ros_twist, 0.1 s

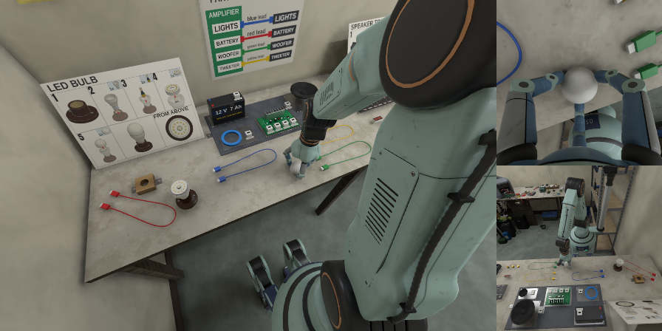R 326 -137 19, -1 0 -100, -87 -50 1, 52, tips 0 -34 146, 30 17 146, -29 17 146. Base. Head -23 56. Camera 49 182 587, 52 -22 -83, -39 -92 0

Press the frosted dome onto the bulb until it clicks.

twist: {linear: {x: 0.000, y: 0.000, z: 0.070}, angular: {x: 0.00, y: 0.00, z: 0.00}}
gripper: {position: 0.037}
thumb: {thumb_x: 0.000, thumb_y: 0.000, thumb_z: 0.000}
index: {index_x: 0.000, index_y: 0.000, index_z: 0.000}
middle: {middle_x: 0.000, middle_y: 0.000, middle_z: 0.000}
cmd_vel: {linear: {x: 0.000, y: 0.000}, angular: {z: 0.00}}
head: {pan: 0.00, tilt: 0.00}
